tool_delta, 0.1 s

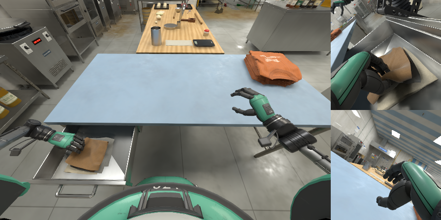R 312 371 329, -32 62 72, -18 -78 59, 49, tips 15 15 124, 21 79 126, 4 79 126, -12 80 122, -28 82 109. L -485 619 189, 20 97 -12, -97 21 14, 12, tips 15 -34 124, 21 -61 125, 4 -61 125, -13 -61 121, -27 -64 109. Base. Head 0 48. Camera 1334, 0 80 61, 100 0 0

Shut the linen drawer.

R500500500500500500499t500500500i500500500m500500500r500499500l501499500 L500501498500500500509t500506500i500497500m500496500r500496500l500496500 B500500500
